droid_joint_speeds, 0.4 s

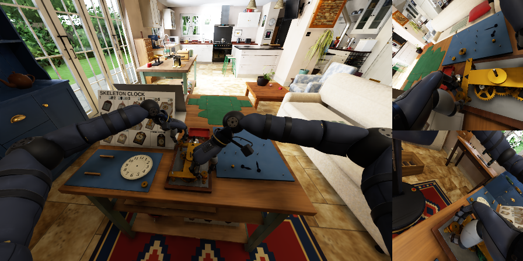R joints 95 30 -97 99 123 -61 -53, 439 -6 85, 0 -1 -100, -40 92 -1, 28, tips 16 26 124, 24 68 125, 6 69 126, -10 41 60, -22 40 55. L joints 85 39 -83 86 90 -58 -8, 613 116 85, 0 1 -100, -59 80 1, 16, tips 14 -32 124, 24 -63 125, 6 -61 124, -10 -40 60, -21 -40 54. Torso joints 575. Base. Camera 137 6 509, 80 5 -60, 6 -100 0

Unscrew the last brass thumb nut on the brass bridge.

[0.60, 0.12, -0.66, 0.61, -0.86, 0.96, 2.09, 0.70, -0.002, -0.003, 0.000, 0.000, 0.002, 0.000, 0.000, 0.000, 0.000, 0.000, -0.003, 0.013, 0.001, -0.001, 0.004, 0.07, -0.06, -0.10, 0.41, -1.14, -0.40, 2.16, 0.99, 0.000, 0.000, 0.000, 0.000, 0.000, 0.000, 0.000, 0.000, 0.000, 0.000, -0.002, -0.004, 0.000, -0.001, -0.003, -0.007, 0.000, 0.000, 0.000]
